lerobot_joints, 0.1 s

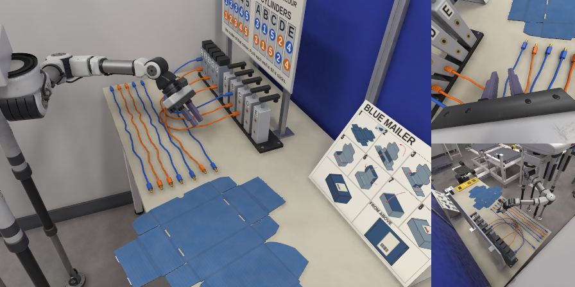R joints -82 77 90 119 90 54 17, 733 35 100, 45 -54 -72, -77 -64 0, 22. Torso joints 649. Base. Camera 447 -968 847, 26 73 -63, 94 -33 0
{"j1.pos": -81.7, "j2.pos": 76.5, "j3.pos": 89.9, "j4.pos": 119.1, "j5.pos": 89.9, "j6.pos": 53.7, "j7.pos": 17.2, "grip.pos": 20, "t1.pos": 649.4, "forward.pos": 0.0, "left.pos": 0.0, "turn_left.pos": 0.0}

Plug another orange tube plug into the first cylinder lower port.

{"j1.pos": -77.9, "j2.pos": 75.9, "j3.pos": 91.3, "j4.pos": 121.6, "j5.pos": 90.1, "j6.pos": 53.5, "j7.pos": 18.3, "grip.pos": 20, "t1.pos": 649.4, "forward.pos": 0.0, "left.pos": 0.0, "turn_left.pos": 0.0}
